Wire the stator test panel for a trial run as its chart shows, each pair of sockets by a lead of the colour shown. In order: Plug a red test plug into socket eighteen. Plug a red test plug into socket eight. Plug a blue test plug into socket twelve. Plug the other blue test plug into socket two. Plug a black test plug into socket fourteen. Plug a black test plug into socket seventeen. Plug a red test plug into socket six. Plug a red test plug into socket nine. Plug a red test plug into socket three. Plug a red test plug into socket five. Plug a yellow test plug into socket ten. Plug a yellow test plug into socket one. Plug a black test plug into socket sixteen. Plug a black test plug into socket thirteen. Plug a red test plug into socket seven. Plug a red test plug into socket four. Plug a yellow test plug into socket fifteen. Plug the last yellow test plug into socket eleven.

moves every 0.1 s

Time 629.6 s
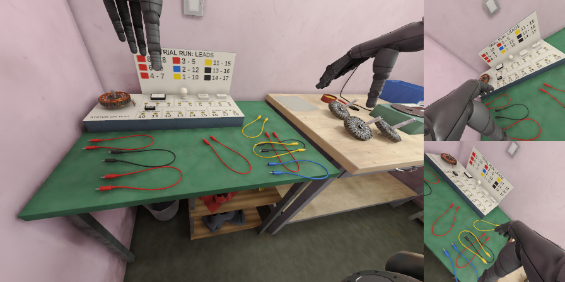C540 R581531331500600499460501591096t515488623i521606624m504606625r487607622l472604602e624537267 L471519321500600500540500408096t515512623i521394624m504394625r487393622l472396602e428501247 E475528

R499499498 L499499498
Lm500502500
Li498500500m500519499r500511501l500502501
R500498499 Li496500500m500544485r500542494l502524507
Li495500500m502555462r502563467l506554496
Lm502540457r503550448l507560468
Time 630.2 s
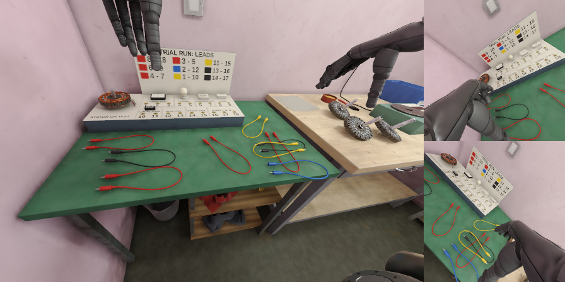C540 R581531331500600499460501592096t515488623i521606624m504606625r487607622l472604602e624537267 L471519321500600500540500408080t515512623i517394624m504440608r488439613l474424609e428501247 E475528

Li498500500m502517470l505537455
Ll501511465
Lm500501494l500500486
Lm500500495r500499495l500499494
Rm500498500
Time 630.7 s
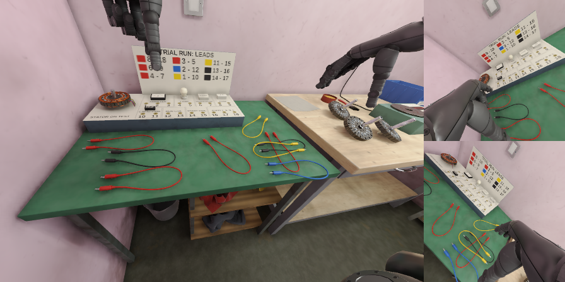C540 R581531331500600499460501592096t515488623i521606624m504606625r487607622l472604602e624537267 L471519321500600500540500408071t515512623i515394624m506457576r490460569l478462562e428501247 E475528

Ri498500500m500481499r500489501l500498501 Lr500500498
Ri496500500m500456485r500458494l502476507 Lr500500499
Ri495500500m502445462r502437467l506446496
Rm502460457r503450448l507440468
Ri498500500m502483470l505463455
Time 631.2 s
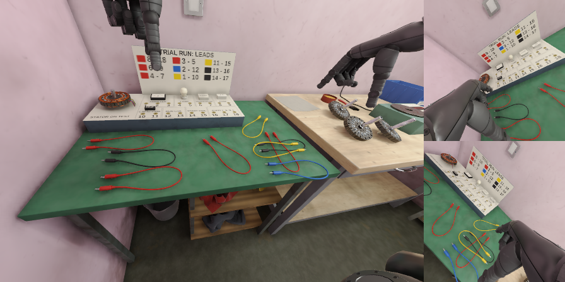C540 R581531331500600499460501592073t515488623i516604624m505547591r489542590l477549597e624537267 L471519321500600500540500408072t515512623i515394624m506457574r490460566l479461560e428501247 E475528

Rl501489465
Rm500499494l500500486
Ri500499500m500500495r500501495l500501494
Rt500506501i500494501 L500498499t500494502i500505502
R499497498t500511501i500489501 L500497499t500489502i500511502
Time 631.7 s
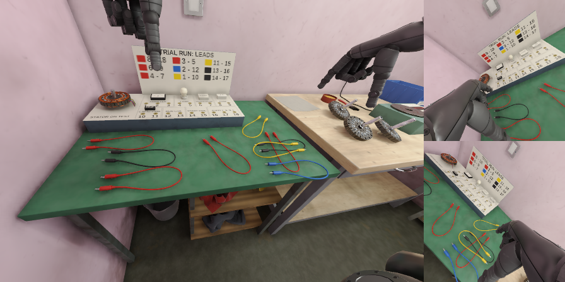C540 R581531331500600499460501592069t515489623i515603624m506543575r490540567l478539560e624537267 L471519321500600500540500408070t515511623i515396624m506457574r490460566l479461560e428501247 E475528

Rt500512501i500486498 Lt500489501i500511501
Rt500511499i500486492 Lt500490499i500512496
Rt500511493i500486485 Lt500492495i500510491
Rt500513485i500489486 L499499498t500490490i500512484
Rt500510484i501490491 Lt501488483i501511486
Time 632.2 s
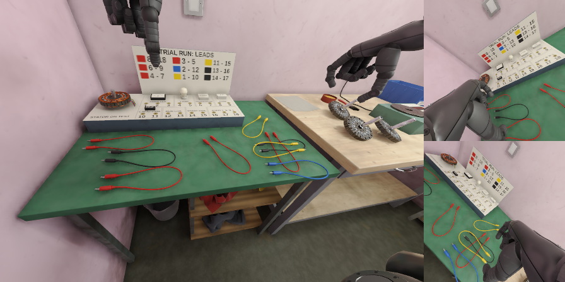C540 R581530331500600499460501591036t516510617i516578611m506543574r490540566l479539560e624537267 L471518321500600500540500408041t516493620i516418616m506457574r490460566l479461560e428501247 E475528

Rt501509489i502490497 Lt500490487i501510492
Rt501511495i501494499 Lt500489492i501510498
R499497498t501510499i500495500 L499498497t501490497i501505499
Rt500505499i500498499 Lt502489499i501505500
Rt500506498i501490496m500500498r500500498l500500498 L499498497t500498499i500503499
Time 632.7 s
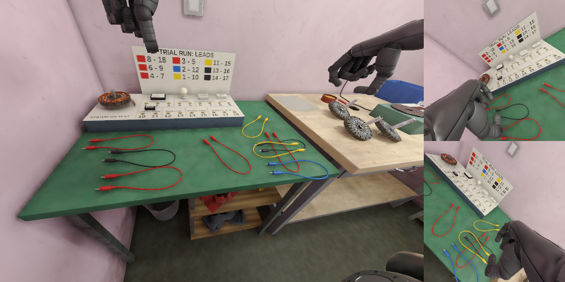C540 R581530331500600499460501592016t517525607i517568608m506543574r490540566l479539560e624536266 L471518321500600500540500408017t517476607i517430608m506457574r490460566l479461560e428501247 E475528

R499498498t500498500i500497500m500501500r500500499l501500500 Lt500496498i502510496m500500498r500500498l500500498
Rt501501500m500500501 Lt499503500i500502500m500499500r499500500l501500500
Ri500500501m500500501r500500501l500500501 Lt501498500i500500501m500500501r500500501
Rt501510497i502490496m500500498r500500498l500500498 L499498498t501497499i500502500m500500501r500499500l501500500
R500495497t500501500i500500501m500500501r500500501l499500500 L500495497t500499501i499499501r500499500l500500501
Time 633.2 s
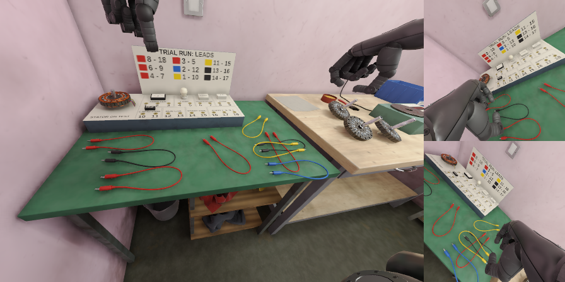C540 R581530331500600499460501592009t517529605i518562606m506543573r490540565l479539559e624536266 L471518321500600500540500408011t518473606i518435607m506457574r490460566l479461559e428501247 E475528

R500490497501500500500t500499501i499504501m500500501r500500501l500500501e502491496 L500489497501500500500t500497499i500503499l499500500e501499505
R500483496t500497502i499506502e503482492 L501483496t500500501i500498501r500501500e502496507
R500477496l501500500e504474490 L500477496e503491506
R500475497e502470490 L500475496l501500500e506488505
R500471498e501465489 L499471498e509485503
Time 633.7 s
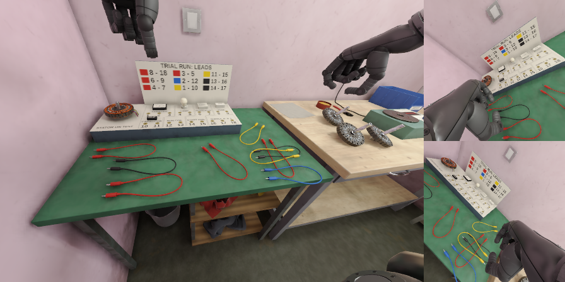C538 R579531336500600500459500591011t518528607i518565608m506543574r490540566l479539560e622535268 L469518325500600501541501409011t518471606i518435608m506457574r490460566l478461560e427507254 E475528

R499471499e501466490 L500473499e510484502
R499474499e502469492 L499475499e508483501
R499475499e502470492 L499476499e507482500
R499477499e502472493 L499477499e506482499
R499477500e502472493 L499477499e507482499
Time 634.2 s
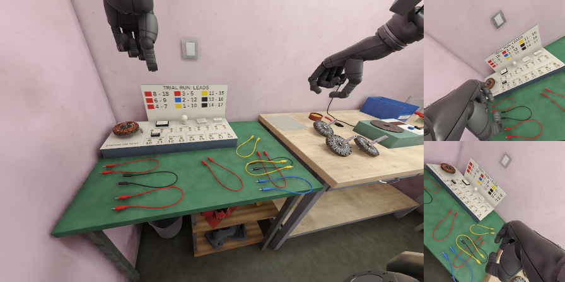C535 R575532343500600500459500591011t518528607i518565608m506543574r490540566l479539560e619533272 L465520332500600500541500409011t518472606i518434608m506457574r490460566l479461560e427512261 E475528

R499477500e501473494 L499477500e507482500
R499475500e501472494 L499476500e507481500
R499475499e501472495 L499477500e507481500
R499475499e501472495 L499477500e507481500
R498476500e501473496 L499477500e507481500
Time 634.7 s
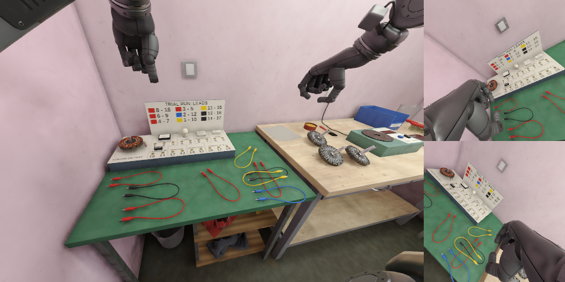C532 R572534350500600500459500591011t518528607i518565608m506543574r490540566l479539560e616531275 L463522339500600500541500409011t518472606i518434608m506457574r490460566l479461560e427517267 E475528

R498477500e501473497 L498477500e506481500
R499476500e500473497 L498477500e506481500
R499477500e500475497 L498478500e506483501
R499477500e500476498 L499478499e507483502
R498479500e500477499 L499479499e506484502
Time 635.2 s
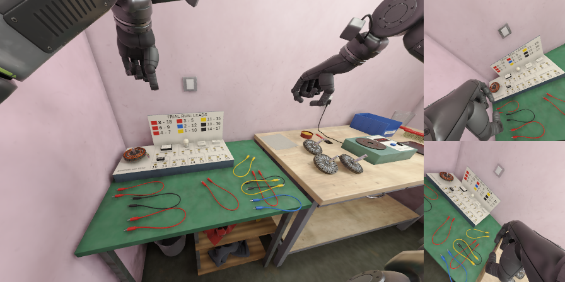C530 R570536355500600500459500591011t518528607i518565608m506543574r490540566l479539560e614530278 L460524343500600500541500409011t518472606i518434608m506457574r490460566l479461560e427520272 E475528

R498479500500500500500e500477499 L499480500e506484502
R499480500e501478499 L498481500e506485503
R499481500e501480500 L498482500e505487504
R499484499e503484500 L498486500e502489505
R498490499e503490501 L499491499e503495505
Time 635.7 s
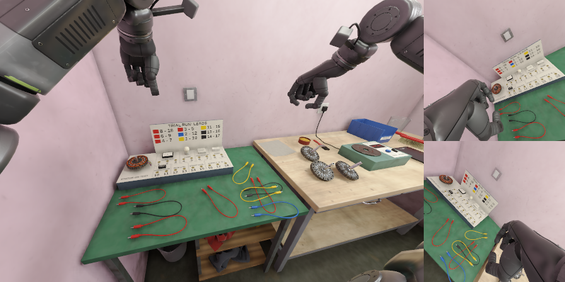C529 R569538357500600500459500591011t518528607i518565608m506543574r490540566l479539560e613530280 L459526346500600500541500409011t518472606i518434608m506457574r490460566l479461560e427524275 E475528

L499496499e504500505
hold
hold
R499497499500500500500 L499498498500500500500
hold
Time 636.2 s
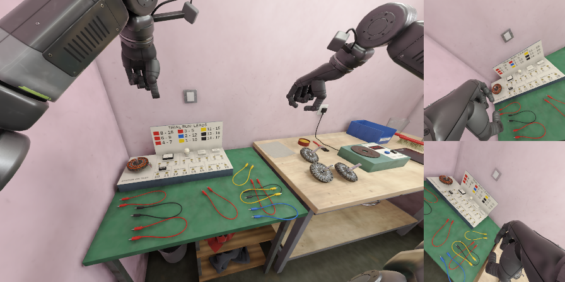C529 R568539358500600500459500591011t518528607i518565608m506543574r490540566l479539560e613531280 L459527347500600500541500409011t518472606i518434608m506457574r490460566l479461560e427526276 E475528

R499498499
E512508
E538525
E567545
E585557
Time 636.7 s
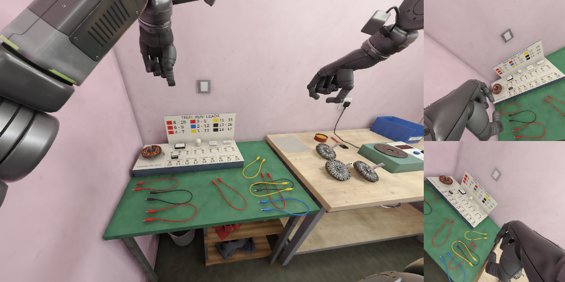C534 R585537348500600500471500596011t518528607i518565608m506543574r490540566l479539560e619529265 L475524350500600500529500404011t518472606i518434608m506457574r490460566l479461560e434524285 E483533

E582556
E558539
hold
hold
hold
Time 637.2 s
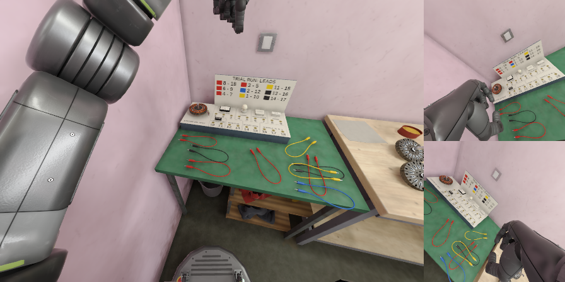C546 R617532317500600500500500600011t518528607i518565608m506543574r490540566l479539560e626524228 L512520352500600500500500400011t518472606i518434608m506457574r490460566l479461560e454519301 E500545

hold
hold
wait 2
B502496500
B505489500
B509479500
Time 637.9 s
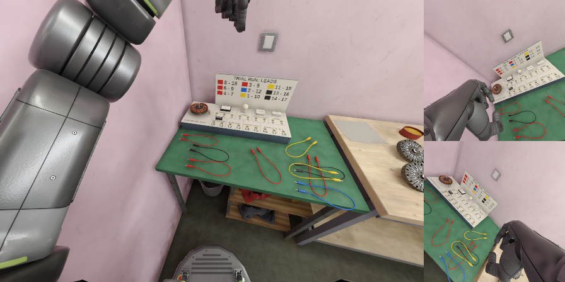C546 R617531317500600500500500600011t518528607i518565608m506543574r490540566l479539560e627524228 L513519352501600500500500400011t518472606i518434608m506457574r490460566l479461560e457519302 E500545

B512470500
B516463500
B518457500
B520452500
B521450500
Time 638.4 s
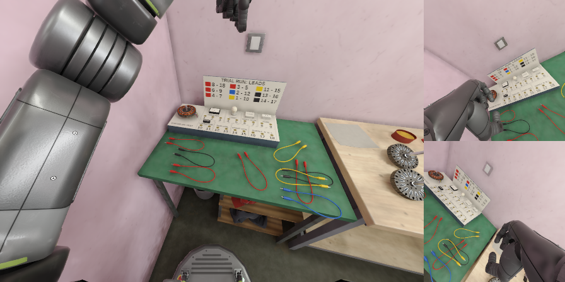C546 R618532317500600500500500600011t518528607i518565608m506543574r490540566l479539560e626524228 L513520352500600500500500400011t518472606i518434608m506457574r490460566l479461560e455519301 E500545

B522448499
R497498499 B521450499
B520452500
B519456500
B516463500
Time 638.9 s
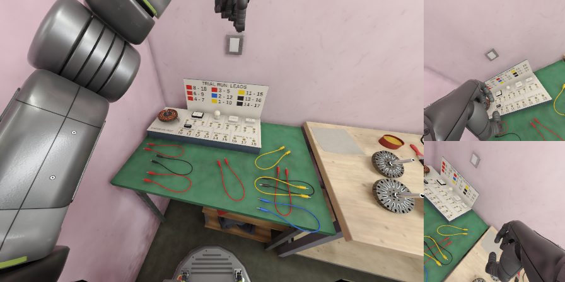C546 R617532317500600500500500600011t518528607i518565608m506543574r490540566l479539560e625524227 L512520352500600500500500400011t518472606i518434608m506457574r490460566l479461560e454519301 E500545

B513470500
B509478500
B505488500
hold
hold
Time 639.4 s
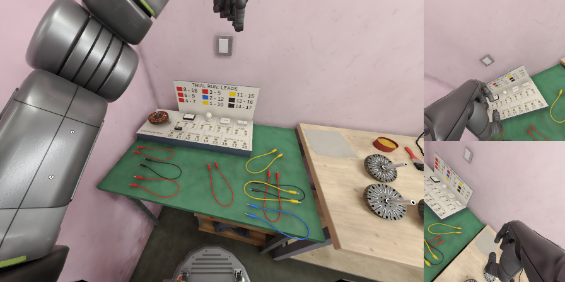C546 R616532317500600499500501600011t518528607i518565608m506543574r490540566l479539560e624523227 L511519352500600500500500400011t518472606i518434608m506457574r490460566l479461560e452519301 E500545

hold
hold
hold
hold
hold
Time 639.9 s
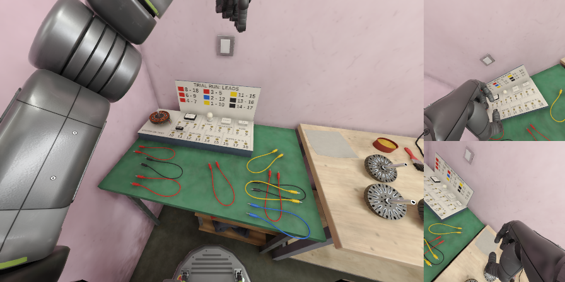C546 R617532317500600500500500600011t518528607i518565608m506543574r490540566l479539560e626524228 L513520352500600500499500400011t518472606i518434608m506457574r490460566l479461560e455519301 E500545

hold
hold
hold
hold
hold
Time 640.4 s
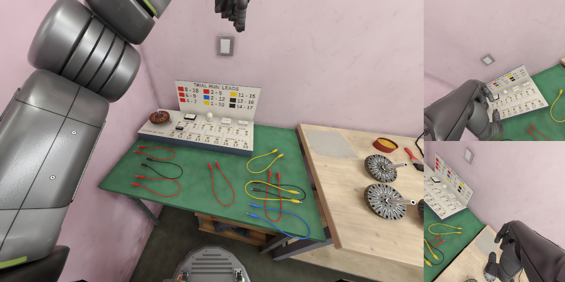C546 R617531317500600500500500600011t518528607i518565608m506543574r490540566l479539560e626524228 L512519352500600500500500400011t518472606i518434608m506457574r490460566l479461560e455519301 E500545

L500500501500501499500
L498503503500503498500
L497506506499505496500
L496509508499507494500
L496512511499509492500
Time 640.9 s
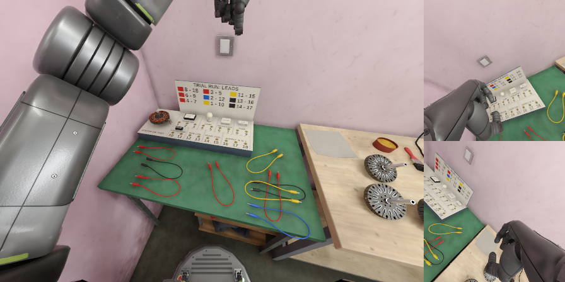C546 R617531317500600500500500600011t518528607i518565608m506543574r490540566l479539560e626524228 L512522354505600499493499400011t518472606i518434608m506457574r490460566l479461560e452522304 E500545

L495515513500511490500
L494517515500513488500
L491518516501514486500
L487518516502514484500
L483518516504513482500
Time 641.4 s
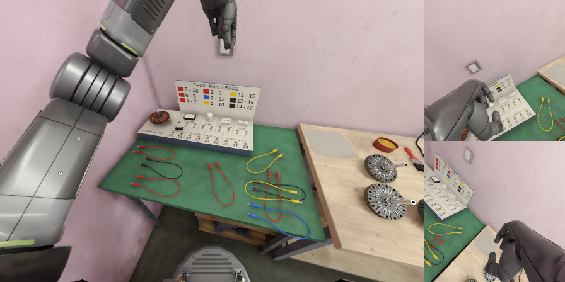C546 R617531317500600500500500600011t518528607i518565608m506543574r490540566l479539560e626524228 L510530362525597497472504404011t518472606i518434608m506457574r490460566l479461560e440537310 E500545

L478518516506512481500
L473518514508510480500
L467517512510508480500
L461516509512506480500
L454516506514504480500
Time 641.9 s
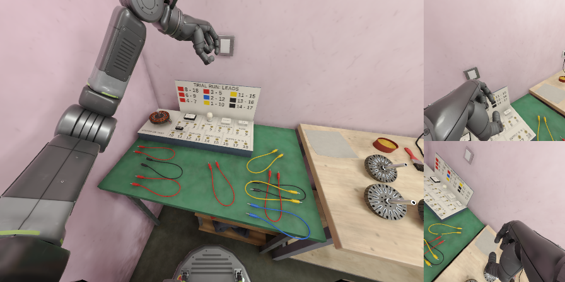C546 R617531317500600500500500600011t518528607i518565608m506543574r490540566l479539560e626524227 L498539369555583504462529412011t518472606i518434608m506457574r490460566l479461560e421563310 E500545

L450514501516502482500
L447515497517499484500
L446518492516497487500
L447523488513495490500
L453538489503494494500
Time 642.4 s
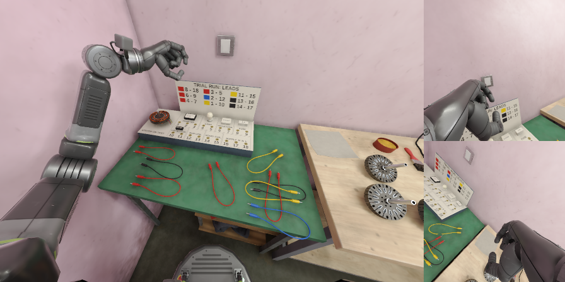C546 R618531317500600500500500600011t518528607i518565608m506543574r490540566l479539560e627524228 L474547369573563525475559423011t518472606i518434608m506457574r490460566l479461560e401589296 E500545

L460560491491493496500
L465574492482492498500e482535460
L468577489480492499500e486532460
L470572485481493500500e487526461
L472569481481493501500e486521461
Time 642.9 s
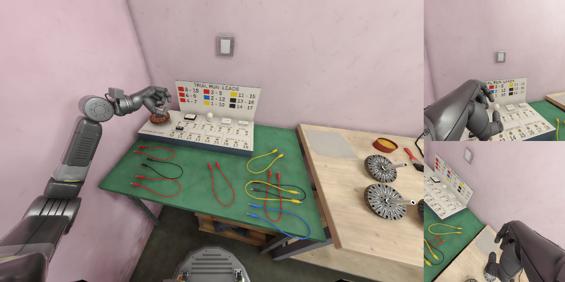C546 R618532317500600500500500600011t518528607i518565608m506543574r490540566l479539560e627524228 L456581363573566520488540409011t518472606i518434608m506457574r490460566l479461560e391606275 E500545

L473562479482493501500e487516463
L476556477484494502500e488513465
L478549477486495502500e489509468
L481543478487495502500e490506471
L484536479488495502500e491504474
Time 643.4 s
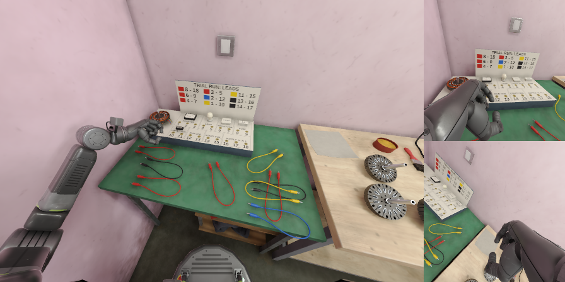C546 R618531317500600500500500600011t518528607i518565608m506543574r490540566l479539560e627524228 L445608352569571509498514401011t518472606i518434608m506457574r490460566l479461560e386613258 E500545

L486531481490496502500e493502478
L488525483492497502500e494501481
L491519486494498502500
L493514490495499501500
L496508494
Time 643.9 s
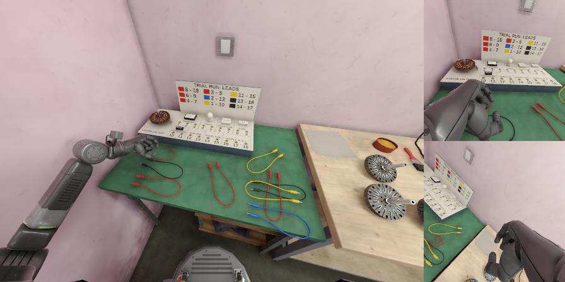C546 R618531317500600500500500600011t518528607i518565608m506543574r490540566l479539560e627524228 L440620344567574503503501400011t518472606i518434608m506457574r490460566l479461560e383613249 E500545

L498504498
L499501500499500500500
hold
hold
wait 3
L500500501
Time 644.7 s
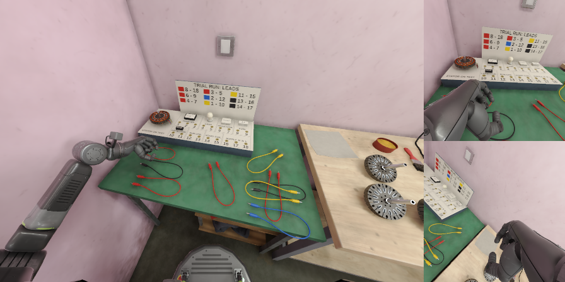C546 R618531317500600500500500600011t518528607i518565608m506543574r490540566l479539560e627524228 L439621343567574502503500400011t518472606i518434608m506457574r490460566l479461560e382613249 E500545

L500500502
hold
L500500501
hold
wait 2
R500502501
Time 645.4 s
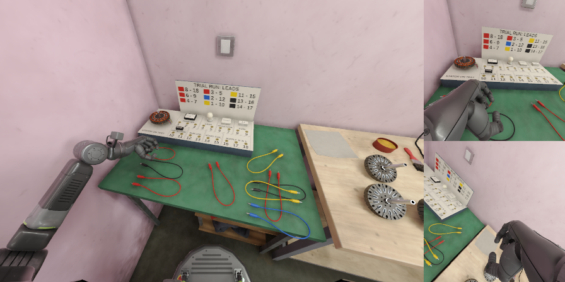C546 R618531317500600500500500600011t518528607i518565608m506543574r490540566l479539560e627524228 L439621344567574502503500400011t518472606i518434608m506457574r490460566l479461560e383613249 E500545

R502509504500501502500
R505519507500502504500
R507529510499503505500
R508539513499503506500
R507548515499504508500
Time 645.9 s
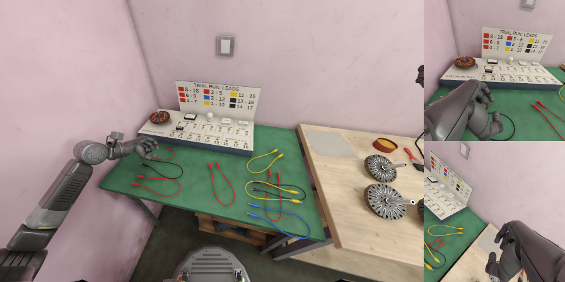C546 R621545321492600499504501600011t518528607i518565608m506543574r490540566l479539560e630532229 L439621344567574502503500400011t518472606i518434608m506457574r490460566l479461560e383613249 E500545

R503557518499504509500
R497563519499504510500
R490568520499503511500 L499500500
R482571521500503512500
R473572520500502512500
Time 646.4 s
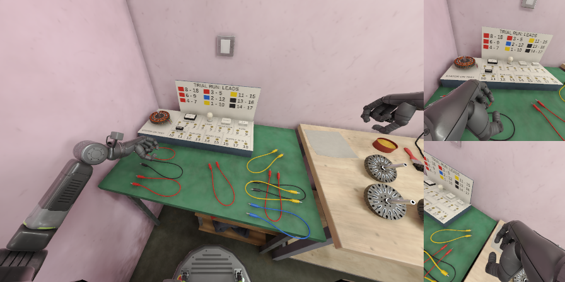C546 R616578331473596499510504599011t518528607i518565608m506543574r490540566l479539560e634557235 L439621344567574502503500400011t518472606i518434608m506457574r490460566l479461560e382613249 E500545

R463571519500501512500e493565514
R454567518501500513500e488562513
R446561517502500513500e483562513
R441553515502499513500e479558513
R438544512502499513500e476553512
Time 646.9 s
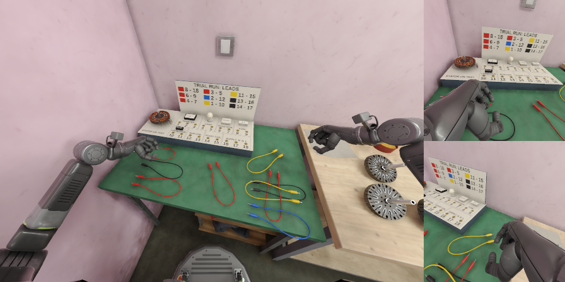C546 R591609339453588500508505600011t518528607i518565608m506543574r490540566l479539560e627588241 L439621344567574502503500400011t518472606i518434608m506457574r490460566l479461560e382613249 E500545

R437535509502499513500e474548511
R439528507503498512500e474543509
R444520505503498511500e475537508
R451513503503498509500e477530506
R460508502503499508500e480523505
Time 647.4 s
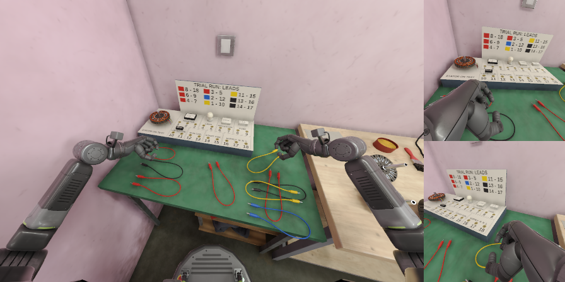C546 R563620342437578502505501600011t518528607i518565608m506543574r490540566l479539560e615608246 L439621344567574502503500400011t518472606i518434608m506457574r490460566l479461560e383613249 E500545

R470504501502499506500e484517503
R480503500501499504500
R491500500
hold
hold
hold
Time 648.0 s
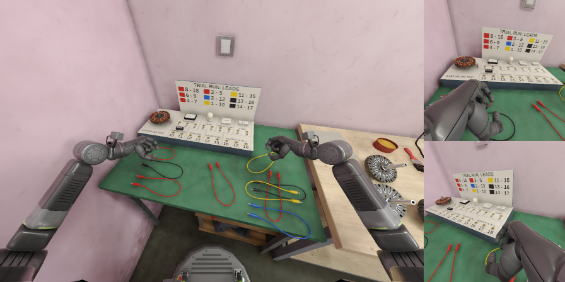C546 R555621342433574503504500600011t518528607i518565608m506543574r490540566l479539560e611613247 L439621344567574502503500400011t518472606i518434608m506457574r490460566l479461560e383613249 E500545

hold
hold
R501500500
hold
R501500500
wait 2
R491499500500507499500
R481497500500514498500
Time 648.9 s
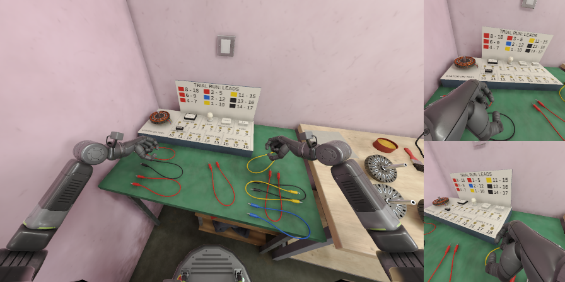C546 R554621343434575506509500600011t518528607i518565608m506543574r490540566l479539560e610614247 L439621344567574502503500400011t518472606i518434608m506457574r490460566l479461560e383613249 E500545

R467494501499518497500
R458490502499520497500
R448488502499521497500
R443487503499522497500
R440490503499522497500
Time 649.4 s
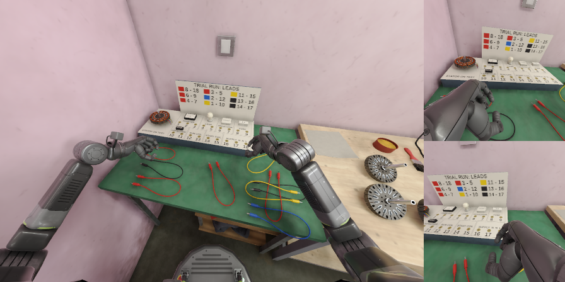C546 R531617345444579526543501590011t518528607i518565608m506543574r490540566l479539559e593624258 L439621344567574502503500400011t518472606i518434608m506457574r490460566l479461560e383613249 E500545

R440495503499522497500
R441503503499521497500e430510531
R443512503498521497500e440501528
R449526502498522497500e448499518
R458538502498522497500e452502505
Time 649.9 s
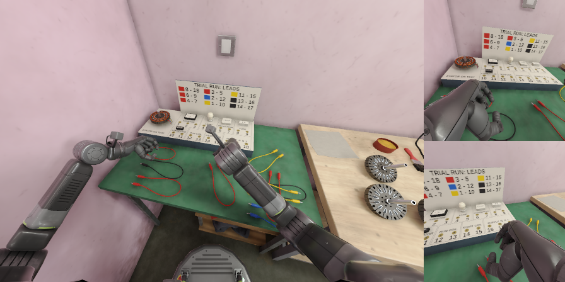C546 R504623347461582541573500569011t518528607i518565608m506543574r490540566l479539559e562627273 L440621344567574502503500400011t518472606i518434608m506457574r490460566l479461560e383613249 E500545

R469549500498521497500e457507493
R479553500497521498500e464506490
R488550499497521498500e473501496
R494542499497520499500e481495506
R498531500497519499500e484492511
